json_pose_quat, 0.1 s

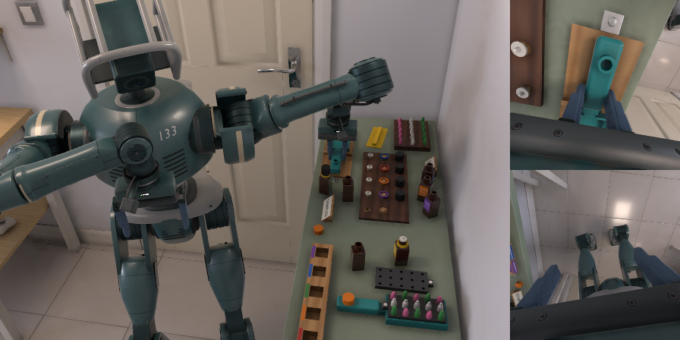R 288 20 241, 0 0 -100, 0 -100 0, 110. L -151 516 25, -2 1 -100, -32 -95 0, 29. Base. Camera 1060 186 952, -79 5 -61, 12 99 -7
{"right": {"position": [0.288, 0.020, 0.241], "rotation": [0.000, -1.000, 0.000, 0.000], "gripper": 0.110}, "left": {"position": [-0.151, 0.516, 0.025], "rotation": [0.003, -0.986, 0.164, 0.009], "gripper": 0.029}, "base": [0.000, 0.000, 0.000]}

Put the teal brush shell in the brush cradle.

{"right": {"position": [0.288, 0.020, 0.242]}, "left": {"position": [-0.151, 0.516, 0.024], "rotation": [0.000, -0.986, 0.165, 0.006], "gripper": 0.020}}
